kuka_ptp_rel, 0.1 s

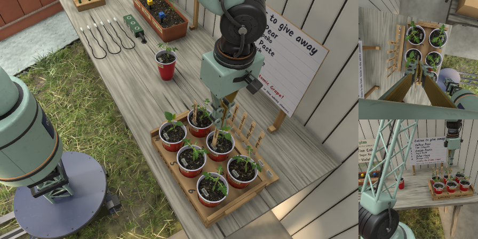R joints 38 33 104 0 44 50, 619 -454 1046, -1 0 -100, -100 -4 1, 0. Torso joints 145. Base. Camera 291 -799 1672, 29 52 -80, 87 -48 1

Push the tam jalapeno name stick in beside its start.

PTP_REL {A1 -0.05, A2 0.48, A3 0.51, A4 0.09, A5 -1.23, A6 0.00}
GRIP(0.0)
